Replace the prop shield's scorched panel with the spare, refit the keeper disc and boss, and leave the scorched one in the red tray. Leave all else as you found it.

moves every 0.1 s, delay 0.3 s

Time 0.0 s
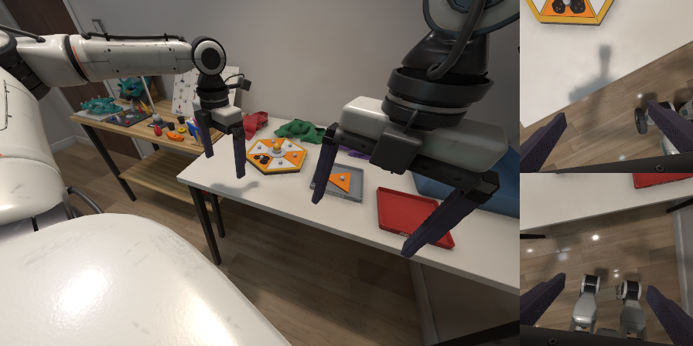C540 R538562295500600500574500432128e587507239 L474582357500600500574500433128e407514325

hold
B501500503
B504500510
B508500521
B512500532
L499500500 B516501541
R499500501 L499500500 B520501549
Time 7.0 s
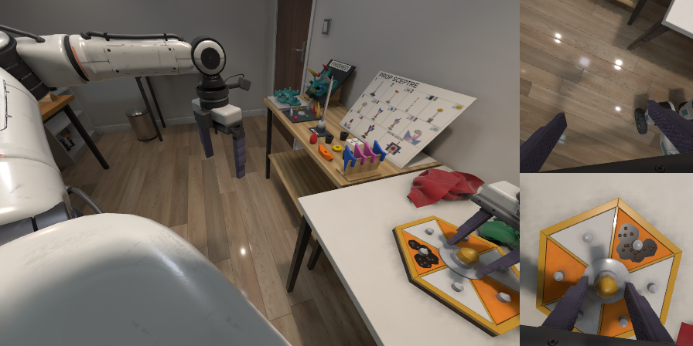C540 R619605302500600500473500596058e603525230 L474582357500600500574500433128e406514325

R500500500500500500460
R500500500500500500460
R500500500500500500466
hold
hold
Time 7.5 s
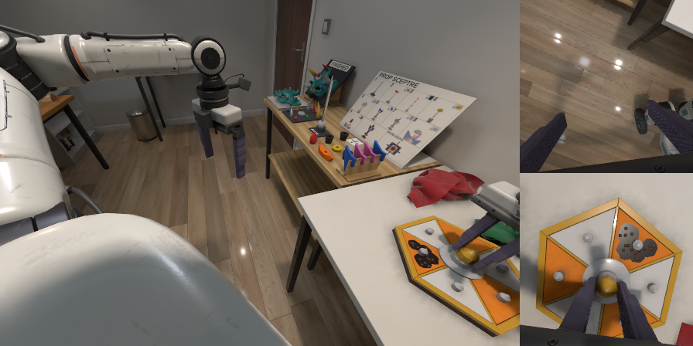C540 R619605302500600500473500596033e603525229 L474582357500600500574500433128e406514325

R500502500
R500504500500496500500
R500504500500478500500
R500504500500458500500
R500504500500450500500
R500504500500449500500
R500504500500448500500
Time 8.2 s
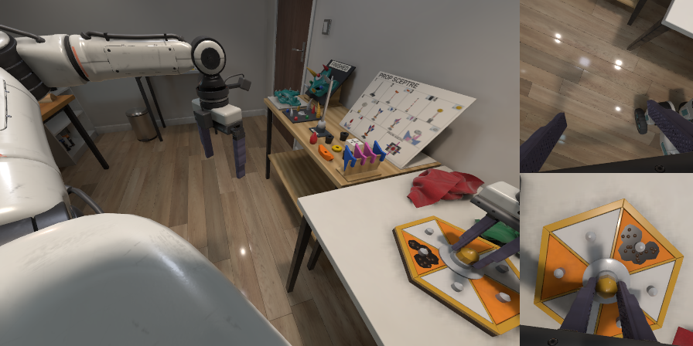C540 R619606302500600500452500588033e603526230 L474582357500600500574500433128e407514325

R500504500500448500500e501503498
R500504499500448500500e501501499
R501504499500448500500
R501504499500448500500
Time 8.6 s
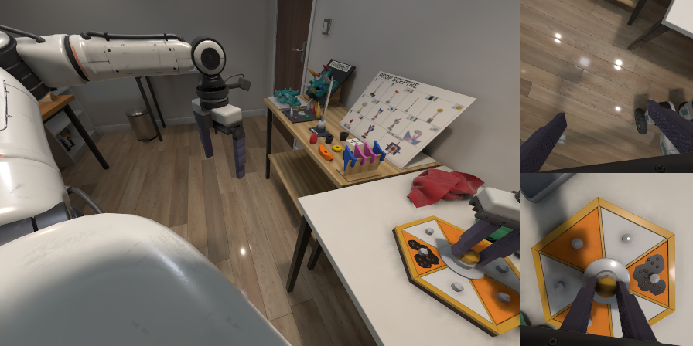C540 R619605302500600500404500529033e604528229 L474582357500600500574500433128e407514325

R501504499500448500500
R501505499500448500500
R502505500500448500500
R502505500500449500500
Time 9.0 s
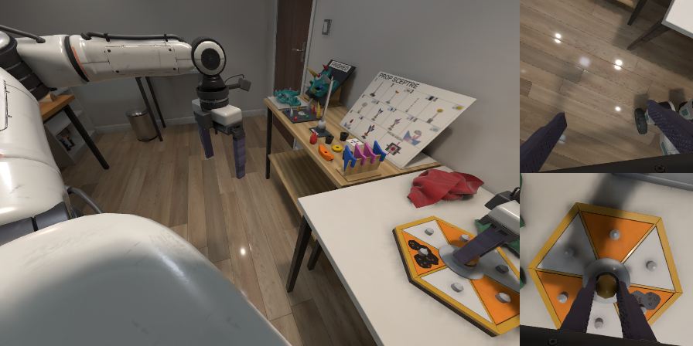C540 R619606302500600500408500461033e604529229 L474582357500600500574500433128e407514325

R502505500500449500500
R502505500500448500500
R502505500500448500500
R502505500500448500500
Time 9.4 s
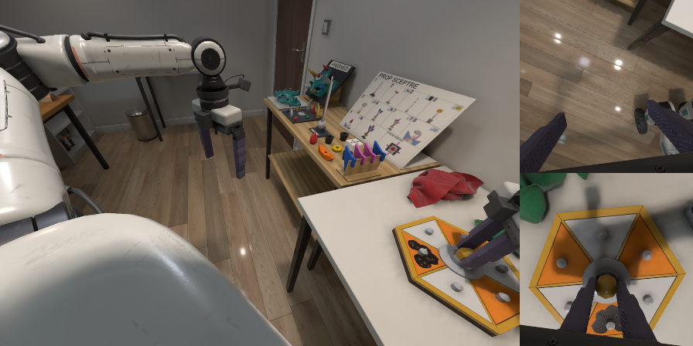C540 R619606302500600500471500404033e605531229 L474582357500600500574500433128e407514325

R502505501500448500500
R502505501500448500500e499500501
R502505501500452500500e499500502
R502505501500470500500e500503501
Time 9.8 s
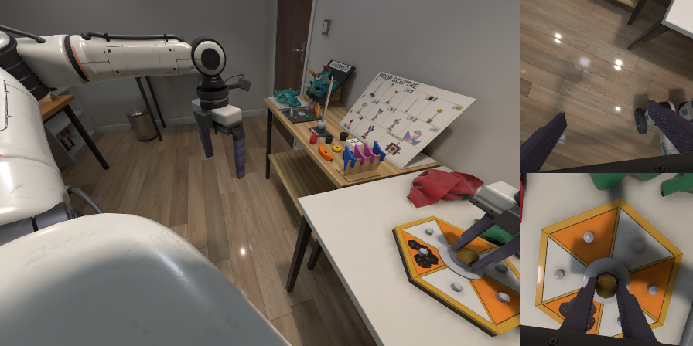C540 R619606302500600500547500412033e605532228 L474582357500600500574500433128e407514325

hold
R501505501500498500500
hold
R501501501
